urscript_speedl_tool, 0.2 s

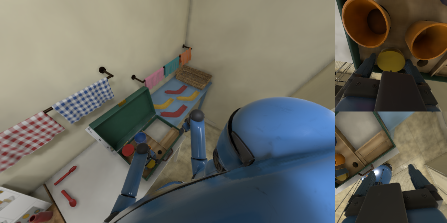R 144 706 386, -8 99 15, 87 0 49, 94. L -117 862 209, 8 99 -7, 61 0 79, 84. Base. Head -29 51. Camera 925, 1 79 62, 100 -1 0

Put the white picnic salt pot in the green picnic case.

speedl(in_tool([0.000, 0.000, 0.000, 0.00, 0.00, 0.00]), a=5) # right
rq_move(0) # right
speedl(in_tool([-0.001, 0.001, -0.013, 0.00, 0.00, 0.00]), a=5) # left
rq_move(26) # left
set_base([0.000, 0.000, 0.00])
set_head([0.00, 0.00])
